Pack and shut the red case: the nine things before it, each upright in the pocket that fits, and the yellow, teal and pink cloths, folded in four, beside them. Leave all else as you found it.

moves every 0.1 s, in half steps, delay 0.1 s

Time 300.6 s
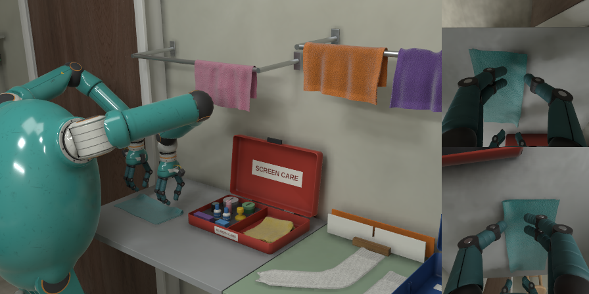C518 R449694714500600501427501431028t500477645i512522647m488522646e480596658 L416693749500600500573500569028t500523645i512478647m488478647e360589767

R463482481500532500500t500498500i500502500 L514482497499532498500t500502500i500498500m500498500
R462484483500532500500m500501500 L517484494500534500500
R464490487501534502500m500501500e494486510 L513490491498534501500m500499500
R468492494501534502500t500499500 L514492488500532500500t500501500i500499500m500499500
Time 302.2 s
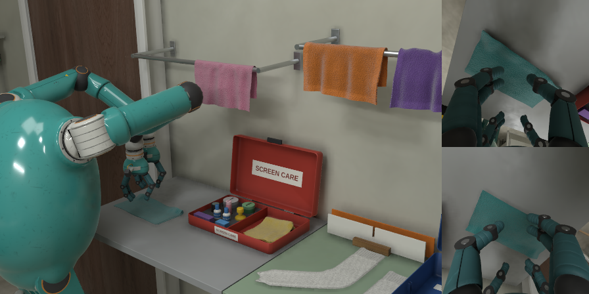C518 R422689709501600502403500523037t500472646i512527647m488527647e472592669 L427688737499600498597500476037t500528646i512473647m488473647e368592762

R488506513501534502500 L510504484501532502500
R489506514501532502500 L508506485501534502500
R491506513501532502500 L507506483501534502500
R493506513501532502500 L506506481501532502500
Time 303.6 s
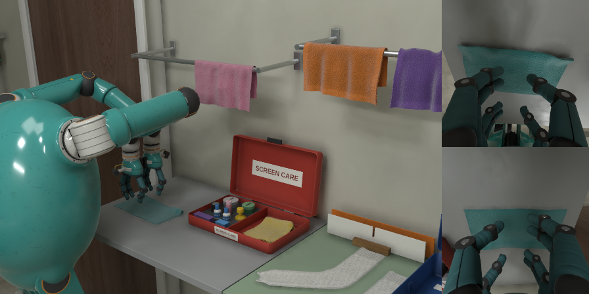C518 R417691715499600504426497567037t500472646i512527647m488527647e469597673 L431691730496600500574503433037t500528646i512473647m488473647e374596758

R503516505500502500500 L502516504
R505520509500504500500 L504520507502504499500
R505524509500504500500 L505524509
R504524512500504500500 L506524508500504500500
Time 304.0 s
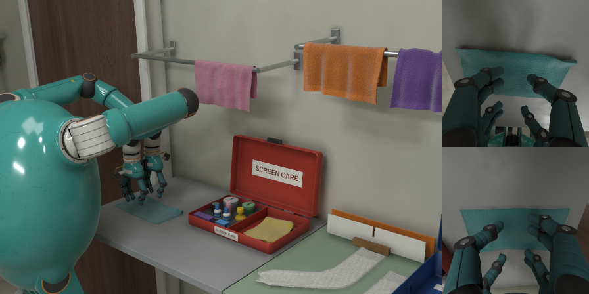C518 R418694716499600504427497568039t500471646i512527647m488527647e468598674 L431694731496600500573503432039t500529646i512473647m488473647e375598758

R503526510500504500500 L505526509500504500500e508514494
R502526508 L504526507
R502526504500502500500 L503526505502502499500
R501526502 L501526502
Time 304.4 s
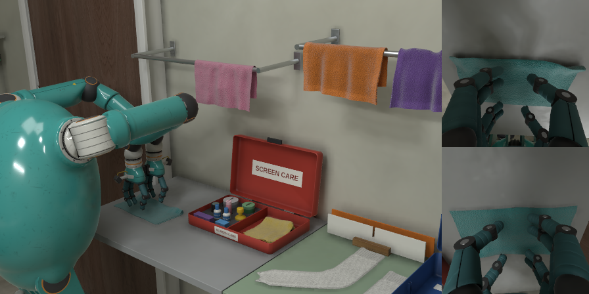C518 R419700718499600504428497570039t500471646i512528647m488528647e467602675 L432699733496600501572503430039t500529646i512473647m488472647e376601757

R501520502 L502518499
R501510502 L500512500
R500504500
L500502500
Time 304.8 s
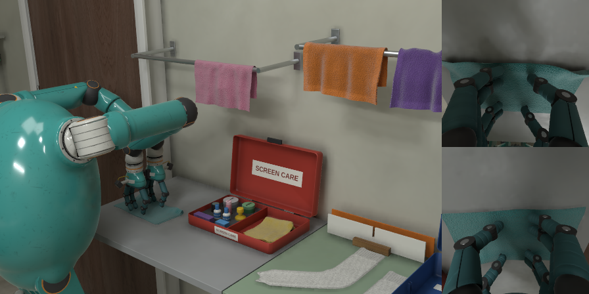C518 R419704719499600503429497570039t500471646i512528647m488528647e467605676 L433703733496600501571504430039t500529646i512473647m488472647e377604756

hold
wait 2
R500502500 L500502500
R500504500 L500504500
R500506500 L500508500
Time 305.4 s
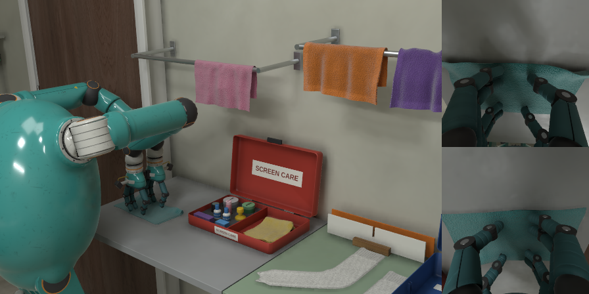C518 R419704718499600504429497570039t500471646i512528647m488528647e467606676 L433704733496600501571503430039t500529646i512473647m488472647e377605756

R501506502 L500508500
R500508500 L498510501
R500508500t500499500i500501500 L498510501t500501500
hold
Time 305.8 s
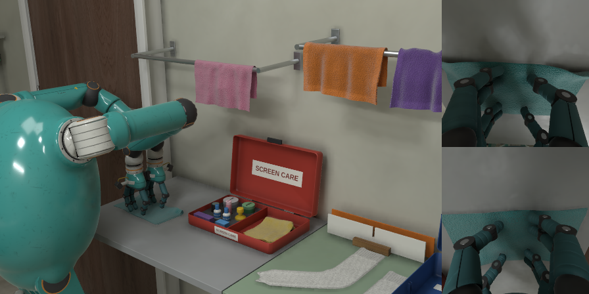C518 R419705719500600504429497570039t500471645i512527647m488528647e467606676 L433705733497600501571503430038t500528645i512472647m488472647e377605756

Lt500502501
Lt500502501i500499500
Ri500502500
hold
Rt500504500i500496500m500495500 Lt500496501i500505500m500506500
hold
Rm500495500 L496506502t500496500i500505500
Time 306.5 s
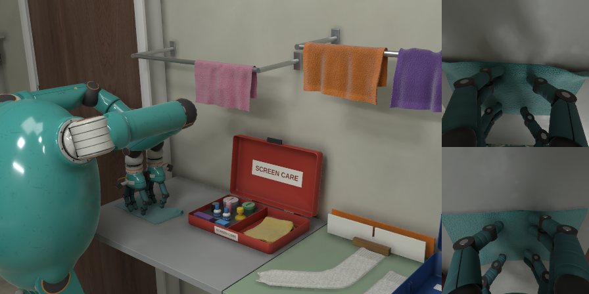C518 R419705719500600503429498570037t500472645i512526646m488526647e467606676 L433705733497600501571502430035t500527645i512474647m488474647e377606756

R500504500t500504501i500496501m500495500 Lt500495500i500505500m500506500
Ri500496501m500495500 Lt500495500i500505500m500506500
Rt500504500i500496500m500495500 Li500505500m500506500
R502506499t500505500i500495500m500495500 Lt500496500i500505500m500506500
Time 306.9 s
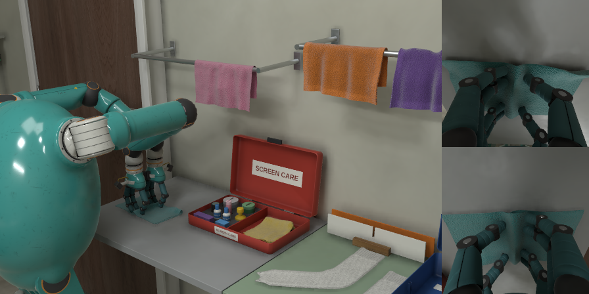C518 R419705719500600503429497570028t500476646i512522647m488520647e467606676 L433705733497600501571503430024t500521645i512480647m488481647e377605756

Rt500505500i500495500m500495500 Lt500496500i500505500m500506500
Rt500504500m500495500 Lt500496501i500505500m500506500
Rt500504500i500496500m500495500 Lt500496501i500505500m500506500
R500508500t500504500i500496500m500495500 L498508501t500496500i500505500m500506500
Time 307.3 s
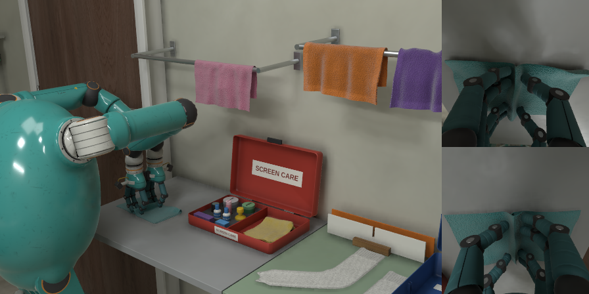C518 R419705719500600504429497570017t500481645i512517646m488514647e467606676 L433705733497600501571503430013t500517645i512486647m488487647e377605756

Rt500504500i500496500m500495500 Lt500495500i500505500m500506500
Rt500504501i500496501m500495500 Lt500495500i500505500m500506499
Rt500504501i500496501m500495500 L498508501t500495500i500505500m500506499
Rt500504501i500496501m500494500 Lt500499500i500505500m500506500
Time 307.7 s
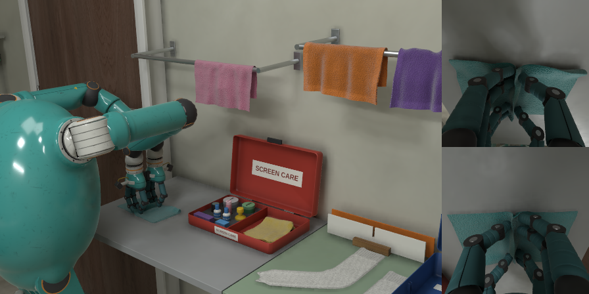C518 R419705719500600504429497570008t500486645i512512646m488509647e467606676 L433704733497600501571503430004t500513646i512491647m488492647e377605756

R501506497t500505500i500495500m500494500 Lt500501500i500506500m500506500
Rt500506500i500495500m500493500 Li500507499m500504499
Rt500507499i500494500m500494499 L500508500i500507499m500501499
Rt500501499i500494500 L500508500t500494498i500505498m500506498
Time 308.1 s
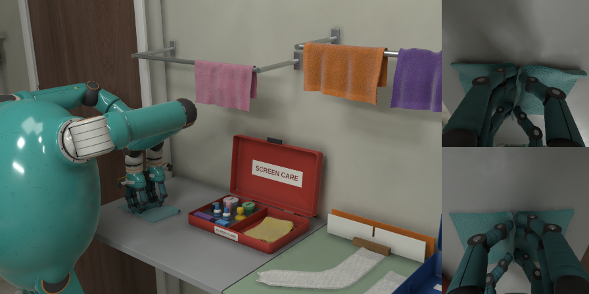C518 R419705719500600504429497570002t500488646i512509647m488506648e467606676 L432704733497600501571503430003t500514646i512494647m488495648e377605756

Ri500496499m500497498 L500506500t500486494i500510495m500512495
Rt500512495i500492496m500490495 Lt500479489i500515491m500518491
Rt500521490i500487493m500484492 Lt500477488i500516491m500519490
R501506497t500526487i500483491m500480490
Rt500525487 L501506502
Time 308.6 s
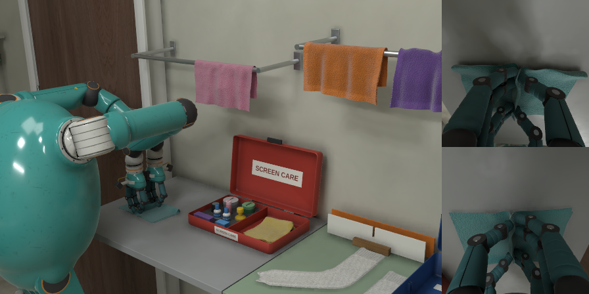C518 R419705719500600504429497570000t500490646i512506646m488504647e467606676 L432705733496600501571503430000t500512645i512496646m488496647e377605756

L501508502
R499508498
hold
hold
hold
hold
R501508497
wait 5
R499506498 L501506502
R499502498 L501502502
R500496496 L501496502498500501500
R500490496 L501488502
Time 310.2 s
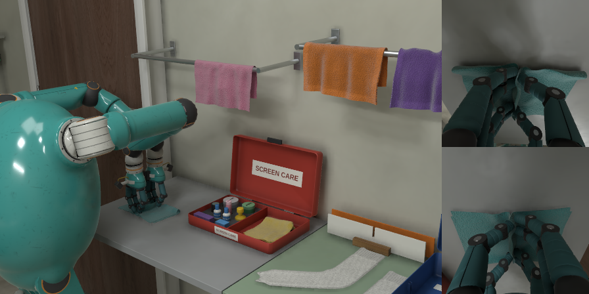C518 R419705719500600504429497570000t500490646i512506646m488504648e467606676 L432704733496600501571503430000t500512645i512496646m488496647e377605756

R498480496m500479489 L501478502499498498500
R496474497 L501472502
R496470497497500499500 L501468502497498499500
R498468496497498499500 L501466502
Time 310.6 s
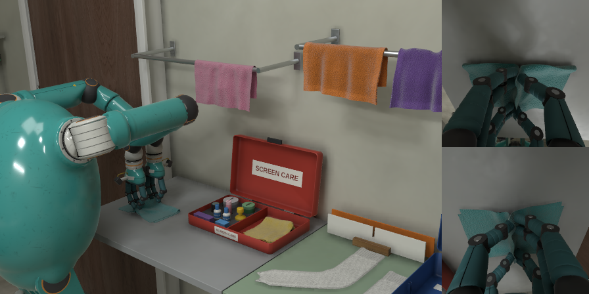C518 R419700718500600504429497570000t500490646i512506646m488504648e468603675 L432699733497600500571502430000t500512645i512496646m488496647e376603757

R499468498 L502466504499498498500
R499468498499498498500 L501464502499496498500
R498466496 L501464502
R498466496 L501464502498498501500
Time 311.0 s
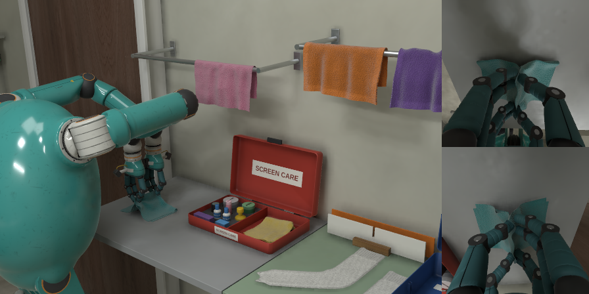C518 R419692718501600503428499569000t500490646i512506646m488504648e468598674 L432692733497600499573501431000t500512645i512496646m488496647e374598759

R496468497498498501500 L501464502498498501500
R499466498497496499500e496472497 L501464502
R500466496 L499464503499498498500
R499468494499496498500 L497466504497496499500
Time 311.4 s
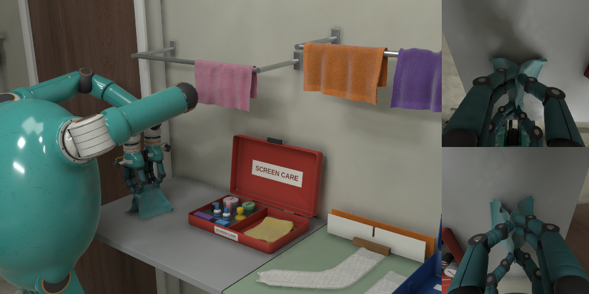C518 R419686718502600503427499568000t500490646i512506646m488504648e468593673 L432685733497600498573501432000t500512645i512496646m488496647e372594759

R501472493500486500500 L495470503498486501500
R503476492500476500500 L495474503500474500500
R504478491498470501500 L492476502500470500500
R504478491498468501500 L490476503500470500500
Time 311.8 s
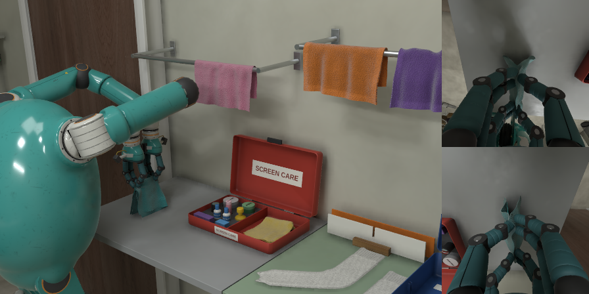C518 R420679717502600503419500558000t500490646i512506646m488504648e469589671 L431678733498600497582500442000t500512645i512496646m488496647e369589760

R504478491500468500500 L488476504500468500500
R504480489500470500500 L487478502500468500500e487472502
R505480488500470500500 L487478500500468500500t500479489
R504480487500470500500e506484486 L486480498500468500500
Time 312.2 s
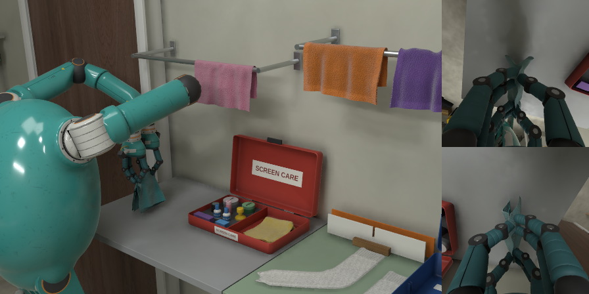C518 R421674715501600504407500538000t500490646i512505646m488504648e471586668 L428673733499600496593500462000t500512645i512496646m488496647e367584761

R504482487500470500500e504484487 L486482498500468500500
R503488487497468499500e505490488 L482486496500468500500
R502494486498470501500 L481488494500468500500
R502494486500470500500 L480490492500468500500
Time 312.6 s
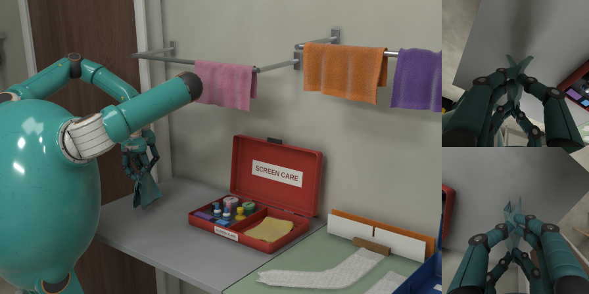C518 R421671713501600504402500518000t500491646i512505646m488504648e472583665 L425670732499600496598500482000t500512645i512496646m488496647e364580761

R500498487500470500500 L479494490500468500500
R500498487500470500500 L478494488500468500500
R500498487497470499500 L478496487500468500500
R499498485497470499500 L478496487500468500500
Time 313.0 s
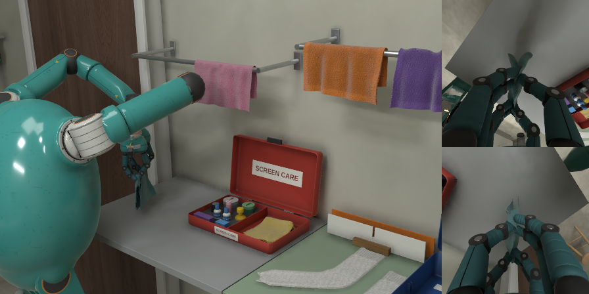C518 R422669709500600504400500492000t500491646i512505646m488504648e474583662 L420669729501600496600500508000t500511645i512497646m488496647e361576761

R499498485500468500500 L478496488500468500500
R500498487500470500500 L478498487500468500500
R501500488500470500500e503496492 L478498484500468500500
R502500490500470500500 L481498485500468500500
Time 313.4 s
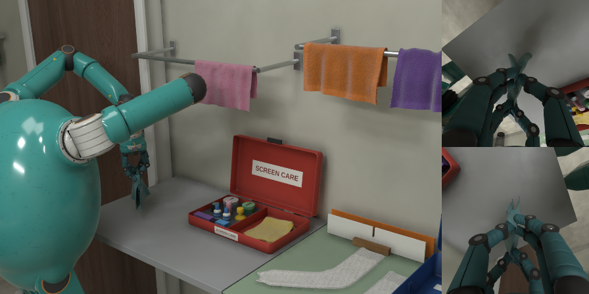C518 R421669707499600503405500469000t500491646i512505646m488503648e475584661 L415668726502600496595499531000t500511645i512497646m488496647e359573761

R501500493500470500500 L481498485500468500500
R501502493500470500500 L480500483498468501500e499480489
R501500493500470500500 L480498483500468500500e501478488
R501500493500470500500 L480500483500470500500e500484491
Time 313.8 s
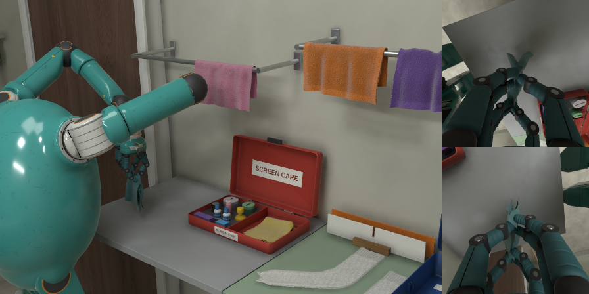C518 R421669705498600503413500450000t500491646i512505646m488503647e476583659 L412668723502600497587500550000t500511645i512497646m488497647e358569759

R499502494500472500500 L483500484498472501500e500486491
R500498496500474500500 L486496485500474500500e499484489
R500502496498478501500 L485502488501478502500e503490492
R501502497500484500500 L488502490500484500500
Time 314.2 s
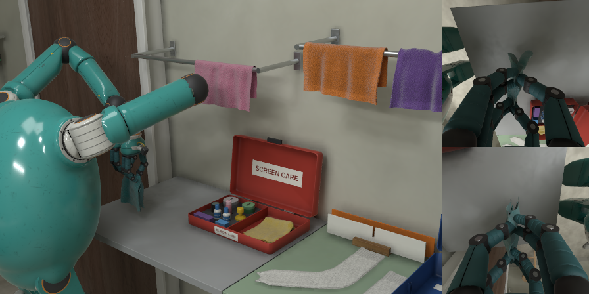C518 R421669704497600503428500431000t500492645i512505646m488503647e477584658 L408668719503600498573499569000t500511645i512497646m488497647e358565757

R501500497500490500500 L495500494500488500500
R501498497500494500500 L496498496
L496500497498498501500
hold
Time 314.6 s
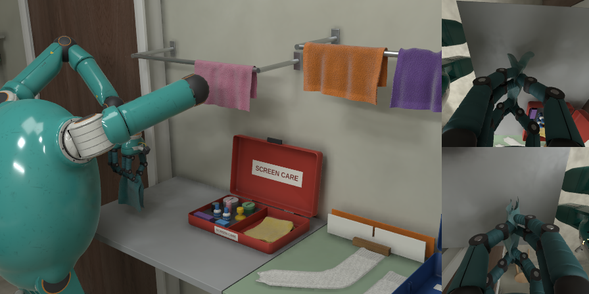C518 R421669703497600503433500426000t500492645i512505646m488503647e477584658 L406668717503600498567499574000t500511645i512497646m488497647e359564756

hold
hold
hold
hold
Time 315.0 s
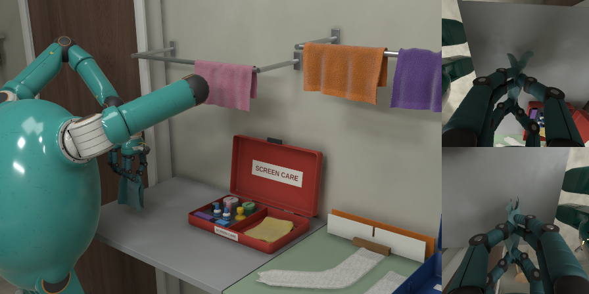C518 R421669703497600503433500426000t500492645i512505646m488503647e477584658 L406668717503600497567500574000t500511645i512497646m488497647e359564756

hold
hold
hold
hold
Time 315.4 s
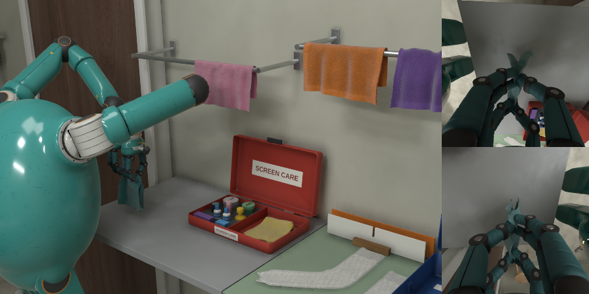C518 R421669703497600503432500426000t500492645i512505646m488503647e477584658 L406668717503600497567500574000t500511645i512497646m488497647e359564756

hold
hold
hold
hold
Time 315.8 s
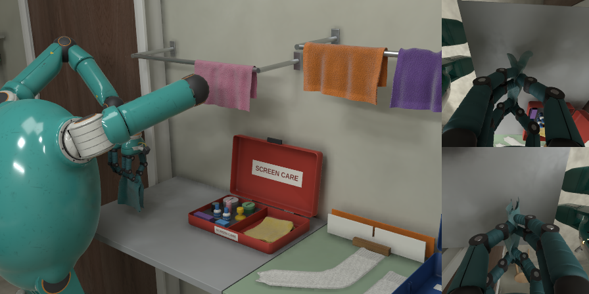C518 R421669703497600503432500426000t500492645i512505646m488503647e477584658 L406668717503600497567500574000t500511645i512497646m488497647e359564756

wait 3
B500497500
B500494500
B500491500
B500488500
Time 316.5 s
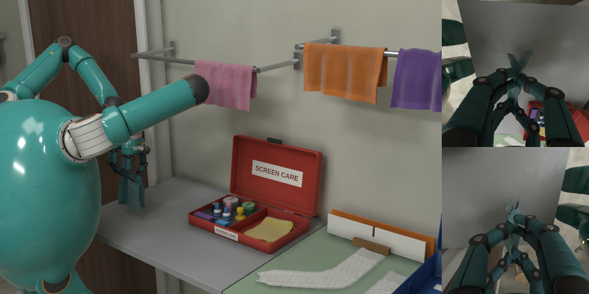C518 R422669703497600503433500426000t500492645i512505646m488503647e478584657 L407668717503600497567500574000t500511645i512497646m488497647e359564756

B500485500
B500482500
B499480500
B499477500
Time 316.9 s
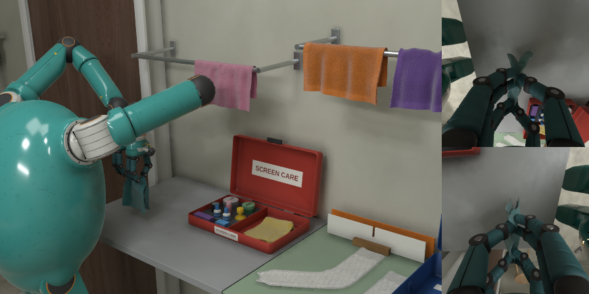C518 R427669698497600503432500426000t500492645i512505646m488503647e483584653 L412668713503600497567500574000t500511645i512497646m488497647e364564751

L500500500 B500475500
B500473500
B500471500
B500469500
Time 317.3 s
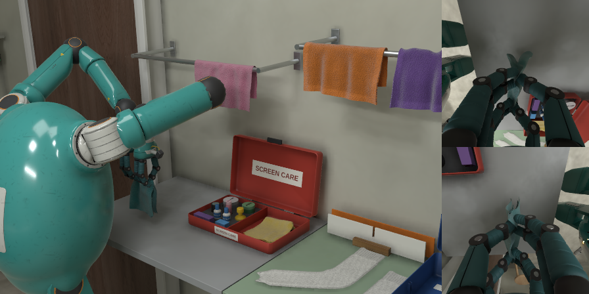C518 R435669691497600503432500426000t500492645i512505646m488503647e491584645 L420668705503600497567500574000t500511645i512497646m488497647e372564744

B499467500
B499465500
B499464500
B500463500
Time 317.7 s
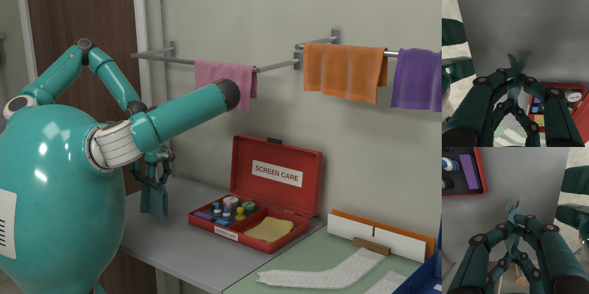C518 R445669681497600503432500426000t500492645i512505646m488503647e501584636 L430668695503600497567500574000t500511645i512497646m488497647e383564734

B500462500
B500461500
B499461500
B499461500
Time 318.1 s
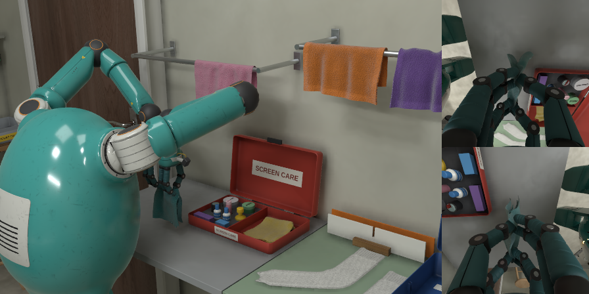C518 R456669672497600503432500426000t500492645i512505646m488503647e513584625 L441668686503600497567500574000t500511645i512497646m488497647e395564723

B499461500
B500460500
B500461500
B500462500
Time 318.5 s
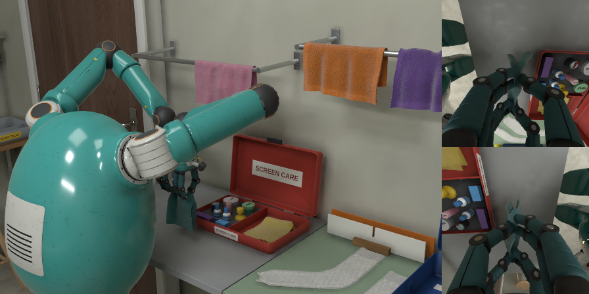C518 R470669658497600503432500426000t500492645i512505646m488503647e526584613 L455668673503600497567500574000t500511645i512497646m488497647e408564711

B499463500
B499464500
B499465500
B500466500
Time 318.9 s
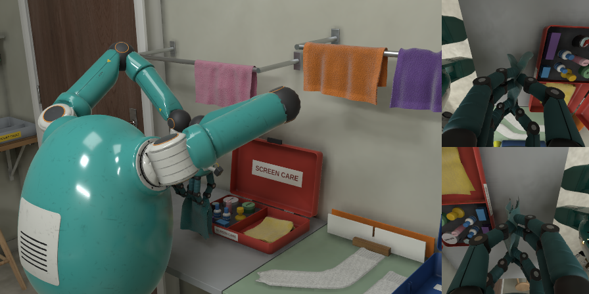C518 R482669647497600503432500426000t500492645i512505646m488503647e538584602 L467668661503600497567500574000t500511645i512497646m488497647e420564700

B500469500
B500471500
B500472500
B500474500
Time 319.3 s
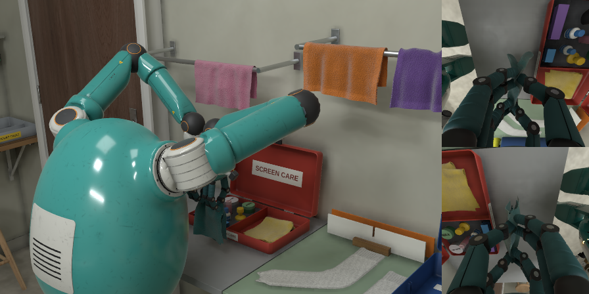C518 R493669638497600503432500426000t500492645i512505646m488503647e549584592 L478668652503600497567500574000t500511645i512497646m488497647e430564691

B499477500
B499480500
B500482500
B500485500
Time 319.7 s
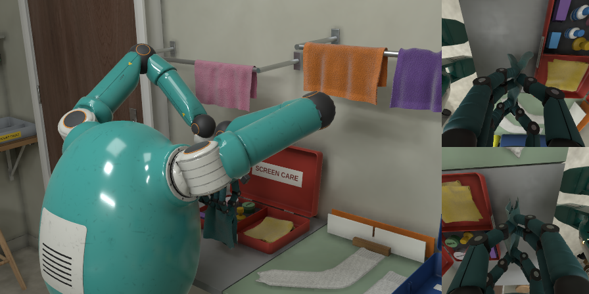C518 R500669631497600503432500426000t500492645i512505646m488503647e556584585 L485668645503600497567500574000t500511645i512497646m488497647e438564684

B500488500
B500490500
B500493500
hold
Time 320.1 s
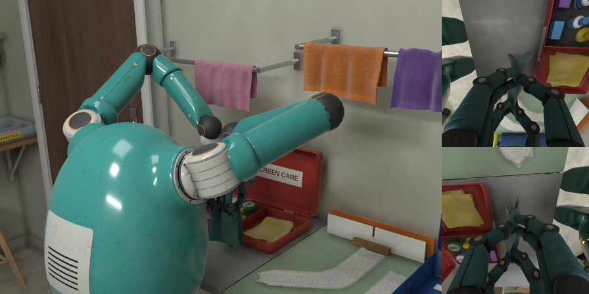C518 R505669627497600503432500426000t500492645i512505646m488503647e560584582 L490668641503600497567500574000t500511645i512497646m488497647e442564680

hold
hold
hold
hold
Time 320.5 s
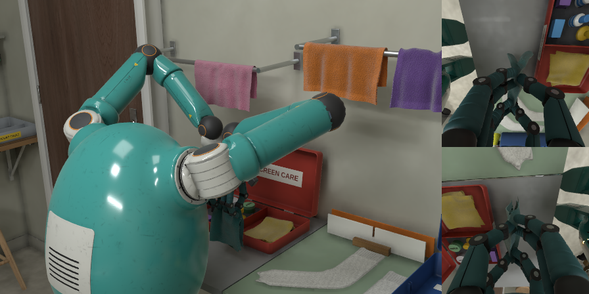C518 R505669627497600503432500426000t500492645i512505646m488503647e561584581 L490668641503600497567500574000t500511645i512497646m488497647e442564680

hold
R500500500 L500500500
hold
hold
